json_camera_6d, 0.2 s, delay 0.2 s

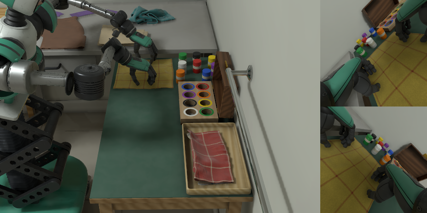R -71 -106 1680, 11 80 59, 96 -24 15, 34, tips 15 22 124, 21 71 125, 4 72 125, -12 72 121, -28 74 109. L -66 -211 1829, 10 83 55, -96 -6 27, 34, tips 15 -22 124, 21 -72 125, 4 -71 125, -13 -72 121, -28 -74 109. Base. Camera 898, -2 -82 -58
{"right": {"position": [-0.071, -0.106, 1.680], "rotation": [-0.258, -0.548, 0.796, 0.960, -0.237, 0.148], "gripper": 0.034, "thumb": [0.015, 0.022, 0.124], "index": [0.021, 0.071, 0.125], "middle": [0.004, 0.072, 0.125], "ring": [-0.012, 0.072, 0.121], "little": [-0.028, 0.074, 0.109]}, "left": {"position": [-0.066, -0.211, 1.829], "rotation": [-0.257, 0.555, -0.791, -0.961, -0.059, 0.271], "gripper": 0.034, "thumb": [0.015, -0.022, 0.124], "index": [0.021, -0.072, 0.125], "middle": [0.004, -0.071, 0.125], "ring": [-0.013, -0.072, 0.121], "little": [-0.028, -0.074, 0.109]}, "base": [0.000, 0.000, 0.000]}

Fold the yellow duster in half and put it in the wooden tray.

{"right": {"position": [-0.066, -0.105, 1.681], "rotation": [-0.258, -0.547, 0.796, 0.960, -0.236, 0.149], "gripper": 0.037, "thumb": [0.015, 0.021, 0.125], "index": [0.021, 0.072, 0.125], "middle": [0.004, 0.073, 0.125], "ring": [-0.013, 0.073, 0.121], "little": [-0.028, 0.075, 0.109]}, "left": {"position": [-0.062, -0.210, 1.830], "rotation": [-0.257, 0.555, -0.791, -0.961, -0.060, 0.271], "gripper": 0.036, "thumb": [0.015, -0.021, 0.124], "index": [0.021, -0.072, 0.125], "middle": [0.004, -0.072, 0.125], "ring": [-0.013, -0.073, 0.121], "little": [-0.028, -0.075, 0.109]}, "base": [0.000, 0.000, 0.001]}
